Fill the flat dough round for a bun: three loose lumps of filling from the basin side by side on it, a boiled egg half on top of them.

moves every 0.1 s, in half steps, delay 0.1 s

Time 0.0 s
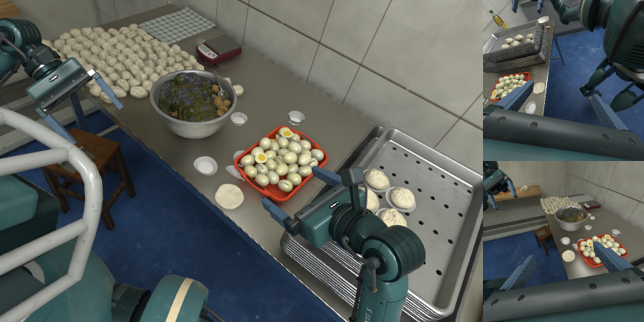C550 R540620338455545577581484557110e569662262 L442624372568561458429540442110e353640371

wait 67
B501501497
B504505489
B509510477
B514515465
B519520454
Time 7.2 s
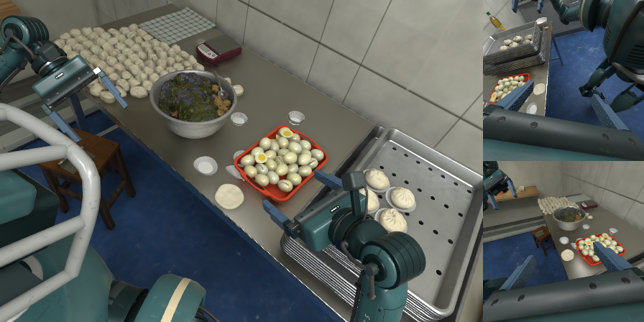C550 R541619335460545580584484552110e565662258 L445624375565561454425540447110e357640381

B523524445
B526527437
B528529430
B530531426
B531532423
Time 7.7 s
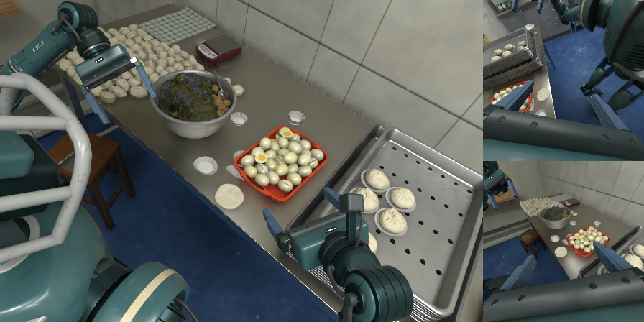C550 R542619327480545587594484530110e547662246 L459624389552561440415540467110e375640415

B532532422
B531531424
B530530428
B527528434
B524525441
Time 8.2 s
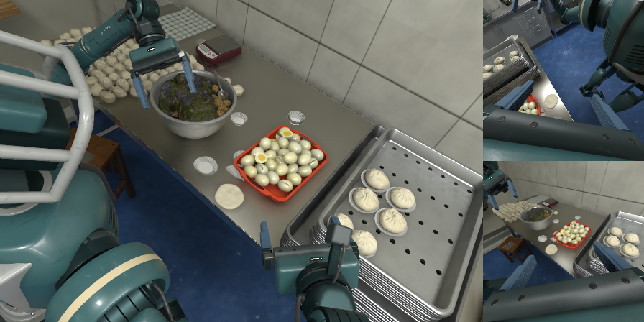C550 R542619317505545589599484502110e524662238 L479624399533561428409540492110e405640448

B521521448
B517517458
B512513470
B507508482
hold
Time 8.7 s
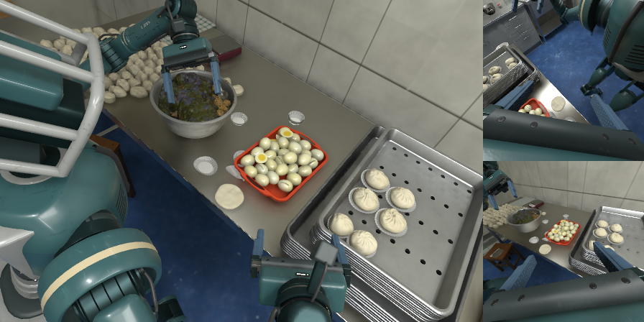C550 R540619312518545587598484488110e511662236 L490624403522561424408540505110e424640461

hold
hold
hold
hold
hold
hold
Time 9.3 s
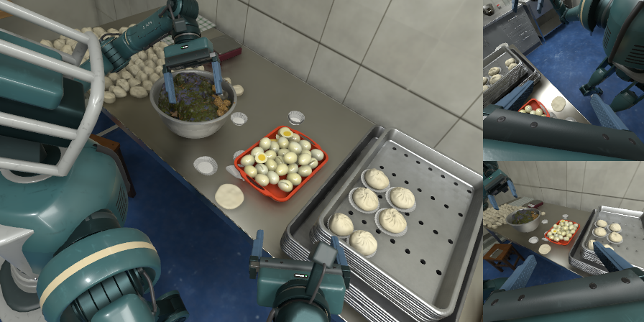C550 R540620312518545587598484488110e511662236 L490624402523561424408540505110e424640461

hold
L505502505500498500500
L515506519499494504500
L526514539497490508500
L538522561496484510500e491498503
L547534581496478511500e487496504
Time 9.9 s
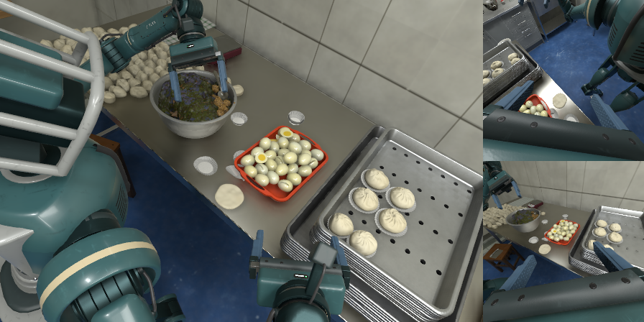C550 R540620312518545587598484488110e511662236 L495627410525560425407535497110e423640461

L548544599495472515500e487496504
L545558619497468518500e485500504
L534568632497466518500e489500504
L521574639499464520500e487498504
L505582647500462522500e485492506
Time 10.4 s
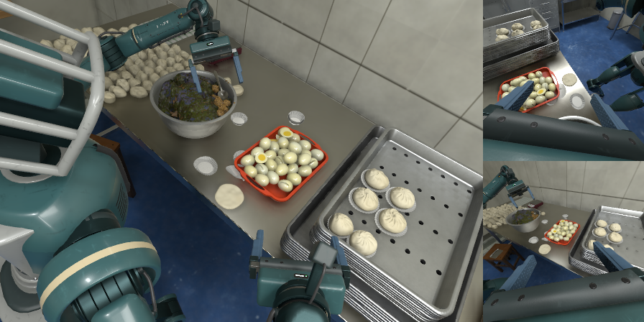C550 R540619312518545588598484488110e511662236 L506643443536563431407519468110e420640462

L490582642500464522500e487492504
L475578634503466521500e487500502
L464570618503468519500e485500504
L459562599503474517500e484500501
L462548579504478513500e491498505
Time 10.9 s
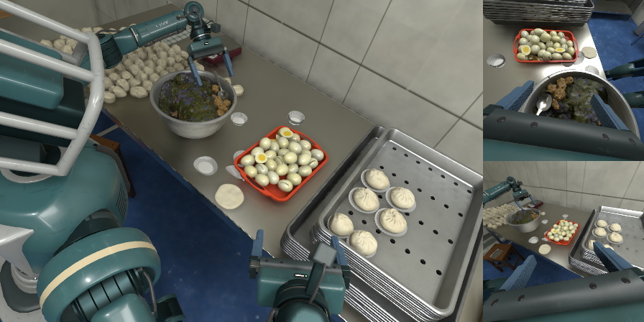C550 R540620312518545587598484488110e511662236 L499663476543570443419503442110e417639463

L470534556502484511500
L482518532
L494508511502498502500
hold
hold
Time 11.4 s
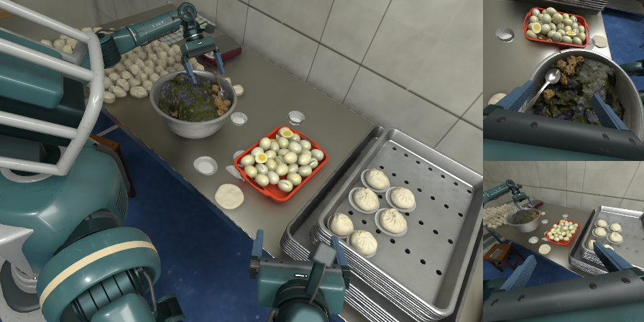C550 R540620312518545587598484488110e511662236 L495668484543573447423500436110e416639463

hold
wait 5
L508500491502506500460
L516502480502514502460
L523504469504520503460
L528504464506526503460
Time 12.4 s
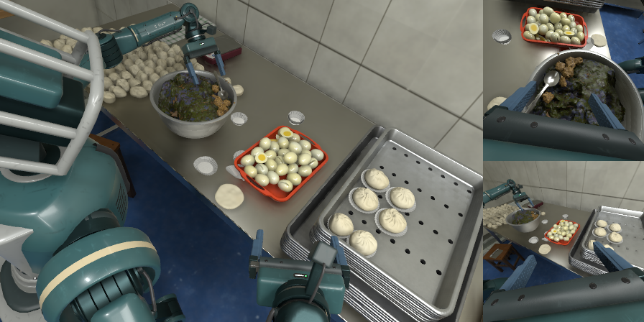C550 R540620312518545587598484488110e511662236 L497668482539574445419500442093e421639462

L530502465506528503460
L530502467506526503460
L525502470506522503462
L520502475504518503500
L518502479504516503500
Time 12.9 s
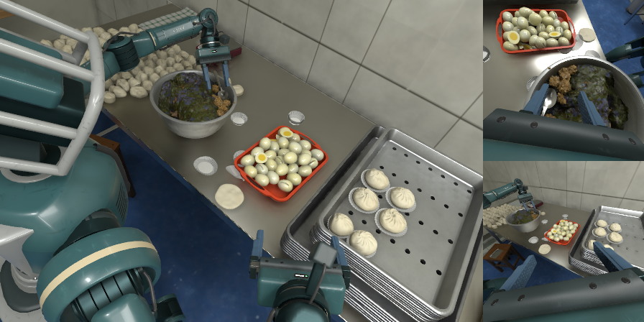C550 R540620312518545587598484488110e511662236 L505669472524578442408500462048e435636457

L515502482502514500500
L508500489
hold
hold
hold
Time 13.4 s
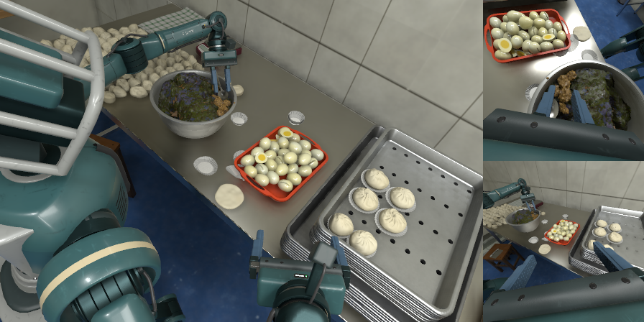C550 R540620312518545587598484488110e511662236 L507669469520579441405500469032e438635455

hold
hold
hold
hold
hold
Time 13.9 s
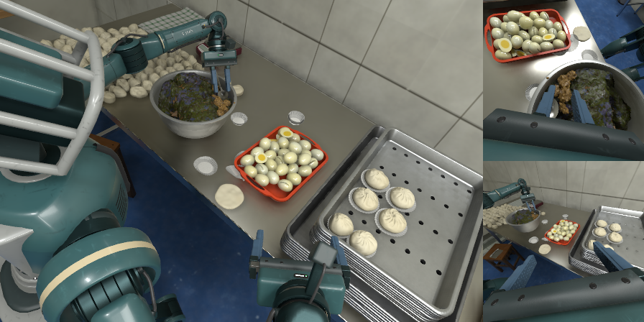C550 R540620312518545587598484488110e511662236 L507669469520579441405500469032e438635455

hold
hold
L504514490
L506528479
L507536473
L507534473
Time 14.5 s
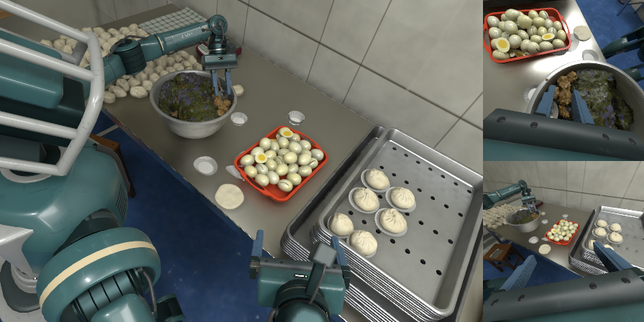C550 R540620312518545587598484488110e511662236 L508673466519579441405500469032e435639456

L508532475
L508526479500500500500
L505520485
L502518486
L504518489
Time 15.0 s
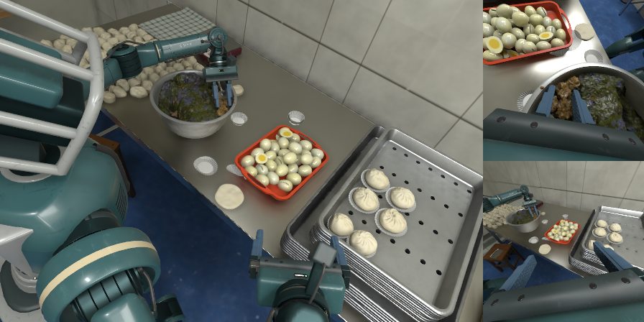C550 R540619312518545588598483488110e511662236 L509679462520579442405501468031e433643458

L506512491
hold
hold
hold
L505508493500502502495
hold
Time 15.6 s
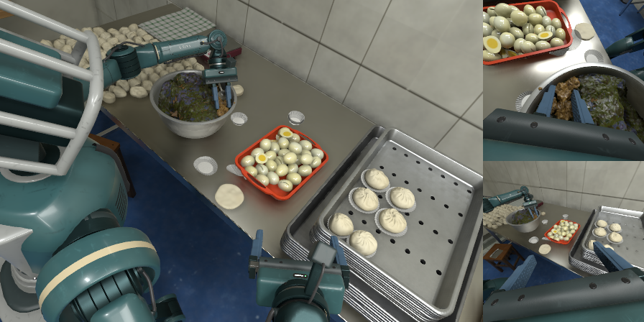C550 R540619312518545587598484488110e511662236 L509680461520579442405501468028e433643457

hold
hold
L503506494
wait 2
L503506494500502500490
L503506494500502500490
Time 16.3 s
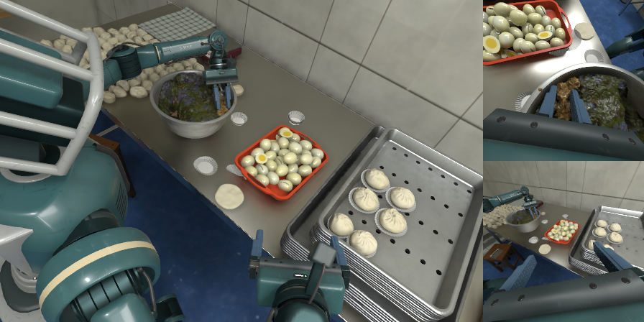C550 R540619312518545587598484488110e511662236 L509680461520579441405501469026e433643457

L503504494500500502490
L502502498500500502492
hold
L500502500
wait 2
L499484504
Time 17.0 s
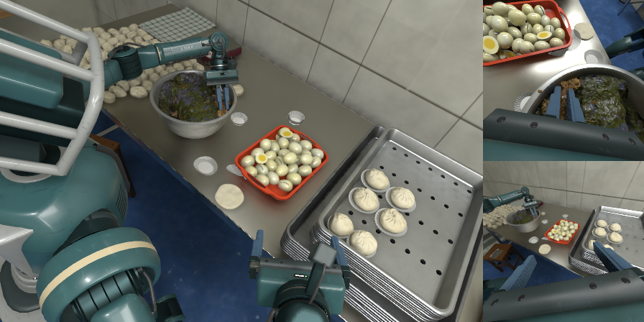C550 R540619312518545587598484488110e511662236 L510681460519579441405500469012e434643457

L499466506
L499450506
L499444506
L499446506
L499456504
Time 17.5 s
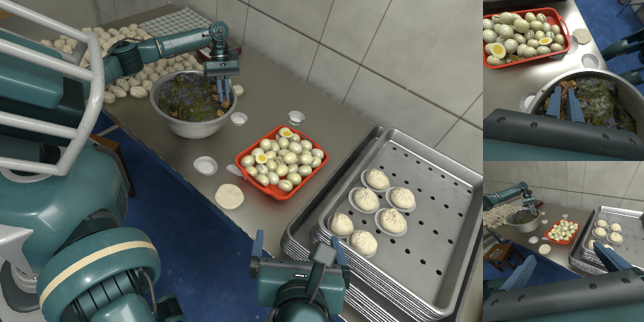C550 R540620312518545587598484488110e511662236 L509670462519579441405500469011e435637457

L500474502
hold
hold
hold
hold
L503488480500498500500
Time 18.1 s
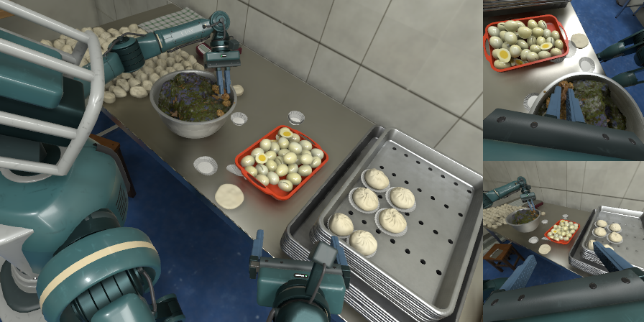C550 R540620312518545587598484488110e511662236 L509665462519579441405500469011e436636456

L507476457500496500500
L509468433500494498500
Re502500500 L512470417498494498500e471498513
L514480405496492497500
L517494399494490499500
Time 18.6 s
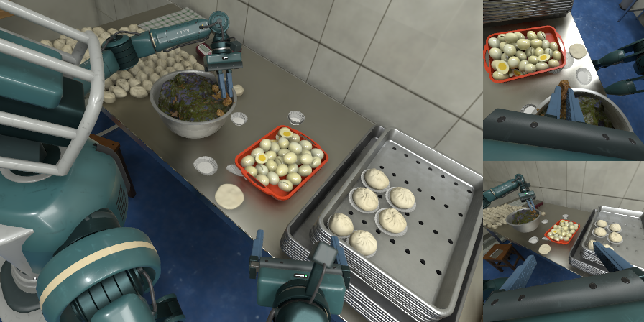C550 R540620312518545587598484488110e512662236 L512659446522578442406501465011e429636459

L517510397494488499500
L517526401496488497500
L514538405496488497500
L513548411496490497500
L514558415496490497500
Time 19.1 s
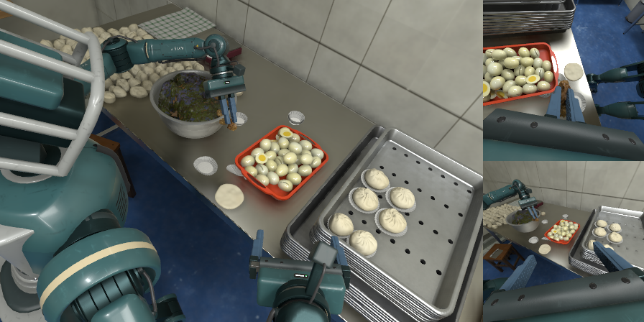C550 R540619312518545587598484488110e512662236 L516664420530576442411500455011e428642460

L514564419494490497500
L512566427496490497500
L508564439496490499500e509520493
L507556448498492500500e512520492
L507550459498496498500e510524491
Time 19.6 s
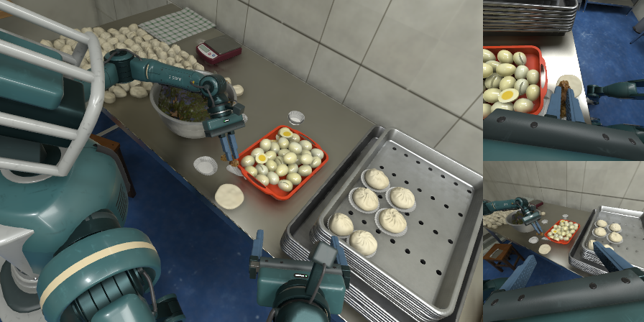C550 R540620312518545587598484488110e512662236 L519682400536574443415500447011e430649458

L504532474498498498500
hold
hold
L500502500
L499514494
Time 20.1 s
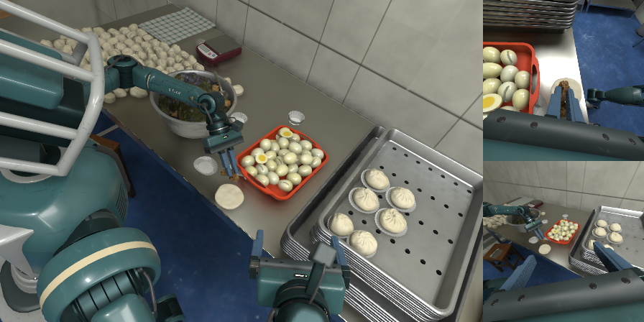C550 R540620312518545587598484488110e512662236 L520687396537573443416500446011e431651457

L496526487
L496532485
L501532484
L505530481
L510528479
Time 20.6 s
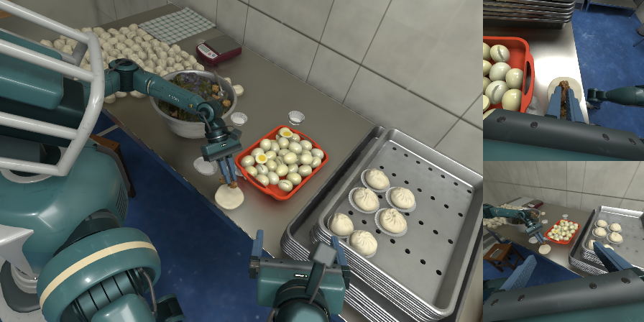C550 R540620312518545587598484488110e512662236 L520694392537573443416500446011e432655456

L513526482
L513524482
L509520485
L506514489
hold
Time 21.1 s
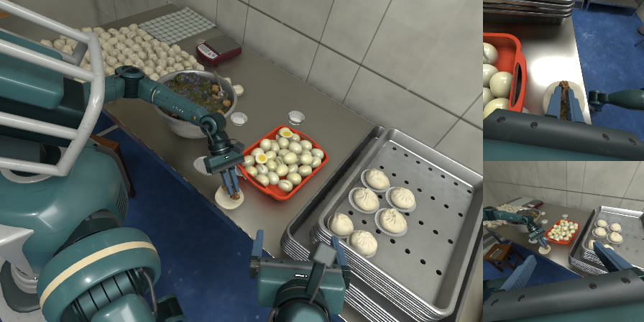C550 R540620312518545587598484488110e512662236 L523701387537573443416500446011e436658453

hold
hold
L500500500500500500521
hold
hold
hold
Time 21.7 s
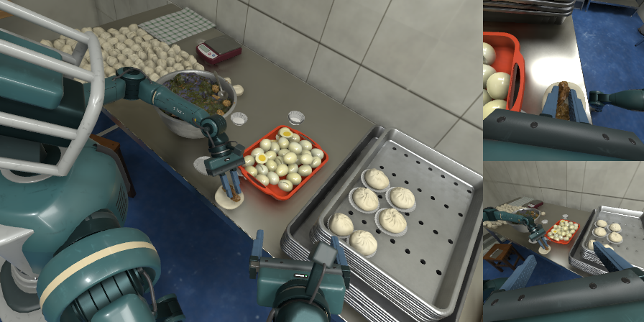C550 R540620312518545587598484488110e512662236 L523701387537573443416500445029e436658453

hold
hold
L499490504
L494474509
L488456522500498500500
L483440538500494500500
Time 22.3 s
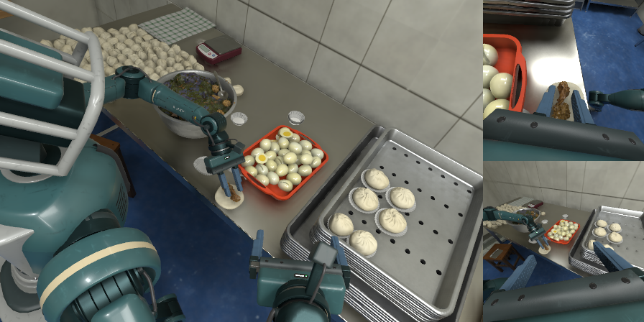C550 R540620312518545587598484488110e512662236 L522697388537573443416500445032e434656455

L481434554502488500500
L480434572504480501500
L478438581504474501500
L478448583504468499500
L477456585504466499500
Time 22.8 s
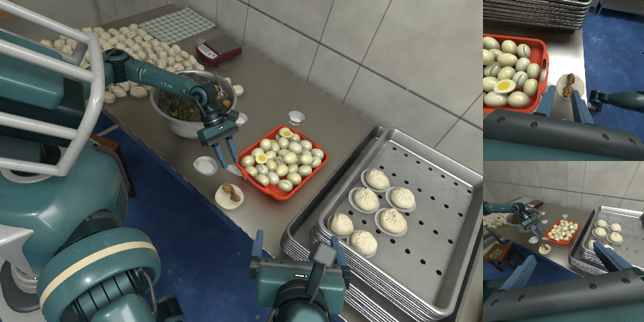C550 R540620312518545588598484488110e512662236 L516680406547575452427502432032e420646462

L477460585504464501500e438468516
L477464589506464501500e441468512
L474470591506464499500e442476508
L474476593506464499500e446480505
L473478597506464501500
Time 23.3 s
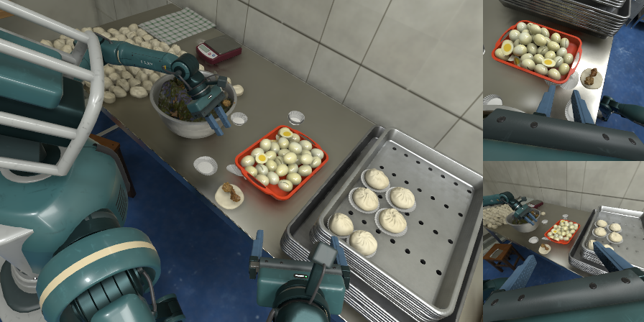C550 R540620312518545587598484488110e512662236 L510670431560576475455506411032e404639465

L471482597506466501500
L471486597506464499500
L471492597506464499500
L469496598506464499500
L469500596506466499500
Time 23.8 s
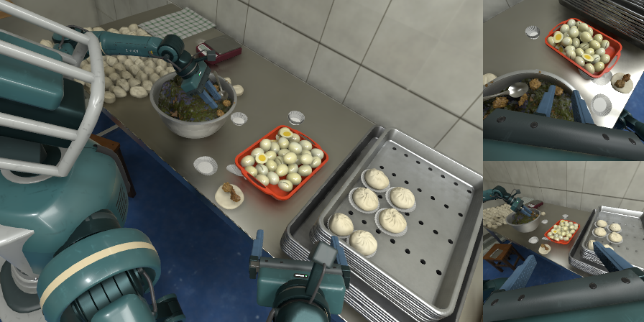C550 R540619312518545587598484488110e512662236 L502666457565576500486511402032e392637465

L470506590506468501500
L474510583504474501500
L477514573504480501500
L479516561502486500500
L484514548502490500500
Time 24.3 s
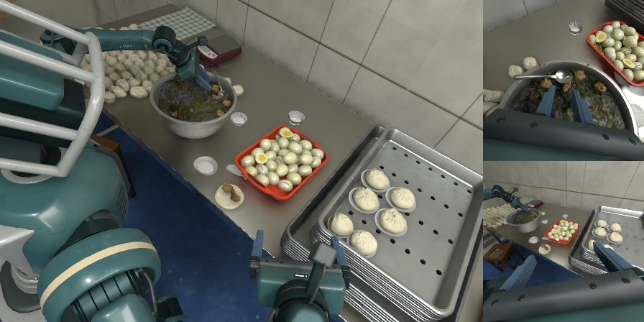C550 R540620312518545587598484488110e512662236 L495669480562576518511515402032e386638464

L488508533502492498500
L495504515
hold
hold
hold
hold
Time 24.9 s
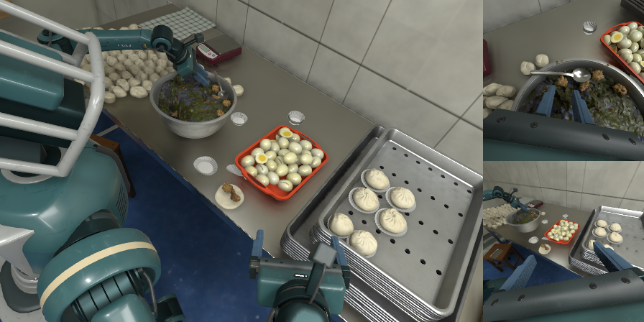C550 R540620312518545587598484488110e512662236 L493670485562575522515516402032e385639463

L511512504500500500497e512498502
L521526508e524502504
L527534511e528506505
L527532511e526506504
L525526510
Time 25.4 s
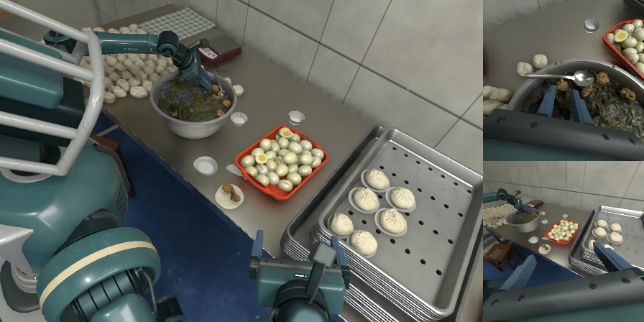C550 R540620312518545587598484488110e512662236 L498677487562576522515516402029e390639464

L521522508
L515520507
L510514504
L504508501
L502504500
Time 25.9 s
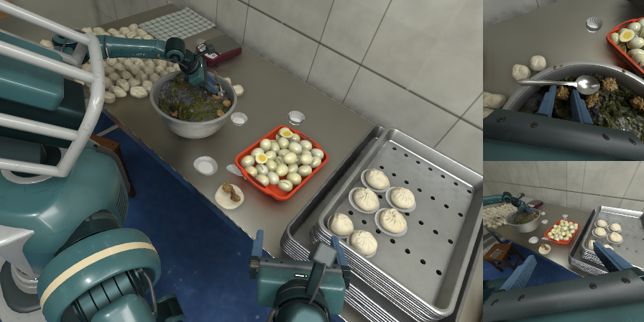C550 R540619312518545587598484488110e512662236 L502681489562575522515516402029e394641465

hold
hold
L500502500500500502485
hold
hold
hold
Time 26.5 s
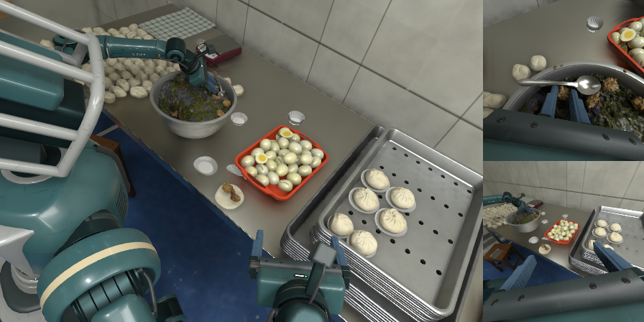C550 R540620312518545587598484488110e512662236 L502681489561576522516516403016e394641465

hold
hold
hold
hold
L491484494
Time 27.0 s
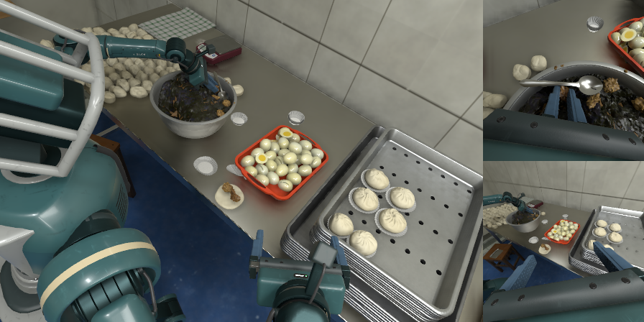C550 R540620312518545587598484488110e512662236 L502681489561576522516516403015e394641465

L481464491
L479452490
L485454493
L494472499
hold
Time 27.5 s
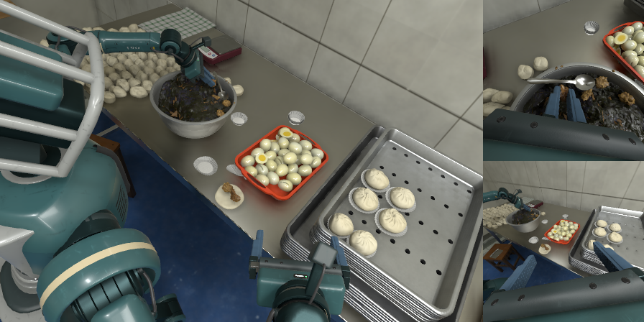C550 R540620312518545587598484488110e512662236 L498672487561576522515516402014e390638464

L500500500
hold
L501500496
L502492478
L505484456498498498500
L509476433498496498500
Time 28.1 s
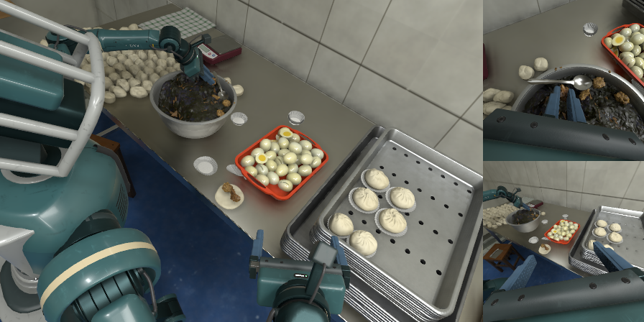C550 R540620312518545587598484488110e512662236 L498670484561576522515515402014e390638464

L510474415498494498500
L512478407498492498500
L511484400496490497500
L511492398494488497500
L511498398494488497500e546490502
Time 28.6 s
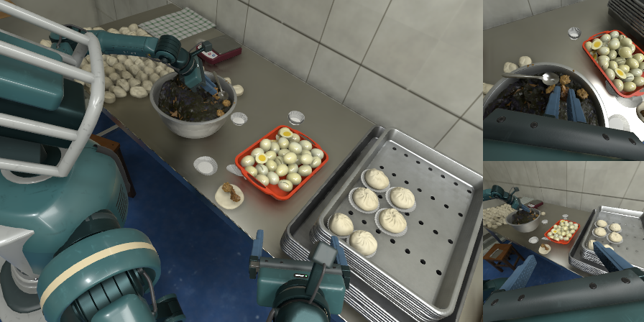C550 R540620312518545587598484488110e512662236 L501665460561575525523513404014e397636465

L513504399496490497500
L513510399496490497500
L511518400494488497500
L511520400494488497500
L510524402496490497500e588504483
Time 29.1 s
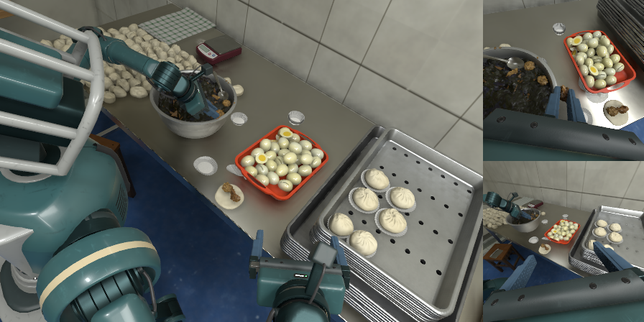C550 R540620312518545587598484488110e511662236 L504667433561574529534508406014e415637464

L510530402496490497500e594506471
L510534404497488495500e597512466
L510538406495488495500e597520456
L509544408494490497500e592532449
L511548413496490497500e589530440
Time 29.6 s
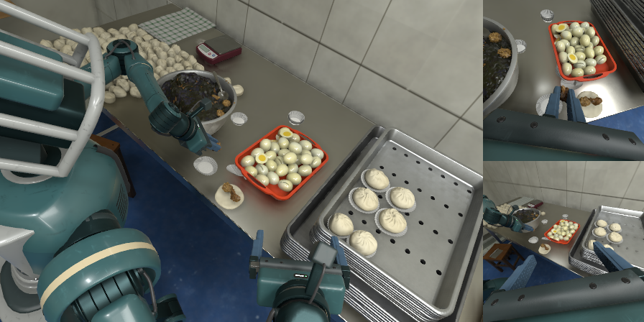C550 R540619312518545587598484488110e512661236 L507676406560573532544504410014e441641453

L509552420496490497500e579510442
L508552428496492497500e569496443
L505548444498494500500e553494452
L504544454498496500500e542494458
L502538462e535488461
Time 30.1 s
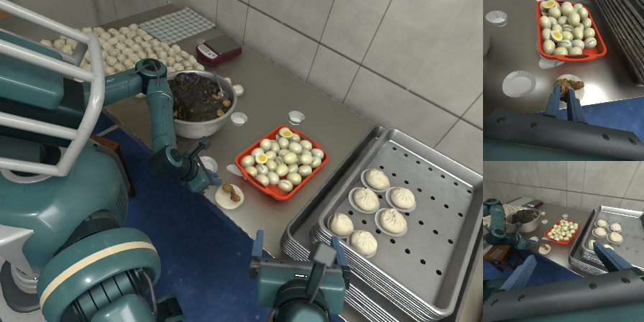C550 R540620312518545587598484488110e512662236 L509690387558573535551501414014e458642439

L503530470498498500500e525496470
L501518482
hold
L500502500
hold
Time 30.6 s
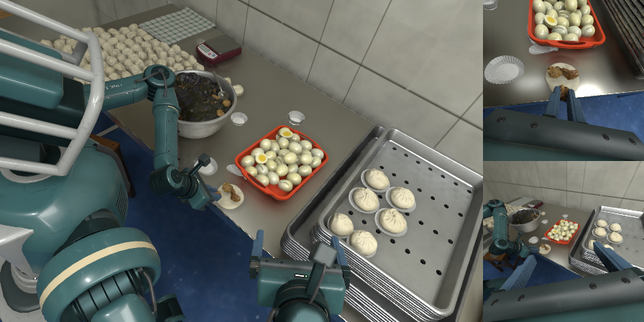C550 R540620312518545587598484488110e511662236 L509695382558573536552500415014e462642434

hold
hold
L510508510
L523518518
L527524521
L524524516
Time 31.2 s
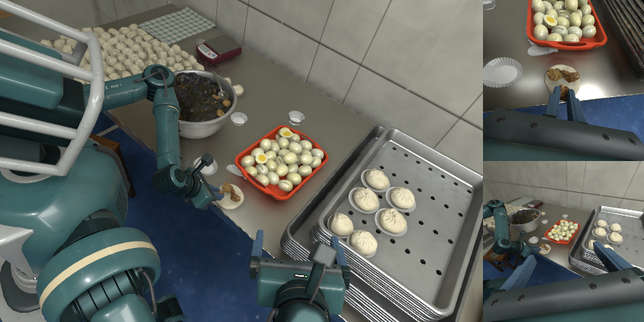C550 R540620312518545587598484488110e511662236 L513698385558573535552500415014e461643436

L516520511
L509516508
L503508505
hold
hold
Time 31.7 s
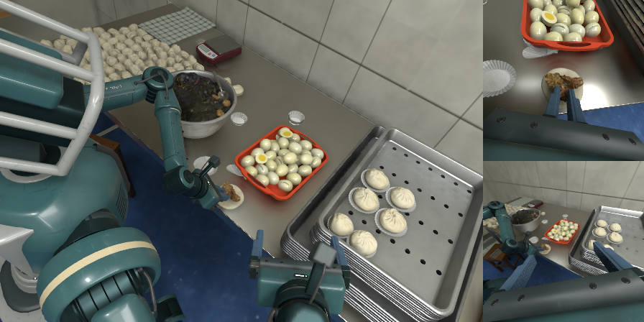C550 R540620312518545587598484488110e511662236 L516702387558573535552500415014e460644436

L500500500500500500506
hold
hold
hold
L500498498
L497486495
